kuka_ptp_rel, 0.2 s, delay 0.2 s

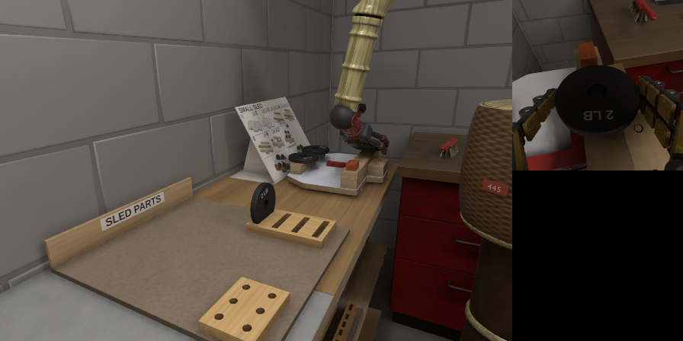R joints 45 44 34 90 -71 63 -12, 192 -486 102, -73 -46 -51, -53 85 0, 109. Torso joints 424. Base. Camera 987 504 390, -32 -90 -29, -94 34 -3

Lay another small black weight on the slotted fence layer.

PTP_REL {A1 -0.46, A2 1.64, A3 -0.04, A4 -1.24, A5 0.13, A6 1.18, A7 0.19}
GRIP(99.6)
